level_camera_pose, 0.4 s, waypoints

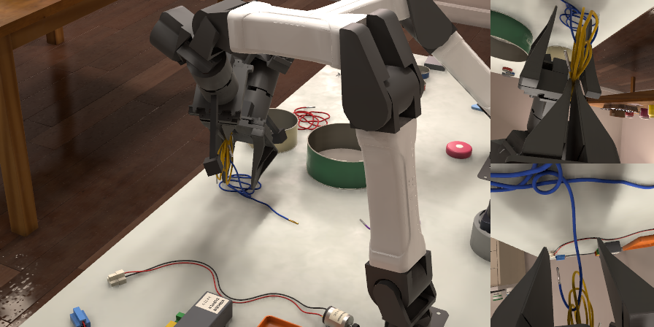R -4 730 1206, -27 70 -66, 92 0 -38, 50. L -27 614 1153, 16 73 67, -97 1 23, 3. Camera 785, 0 50 87, 100 -1 0
R499682551473570434592500462050 L493653538516573567403501523003

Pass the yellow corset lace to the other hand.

R499682551473570434592500462046 L493653538516573567403501523000
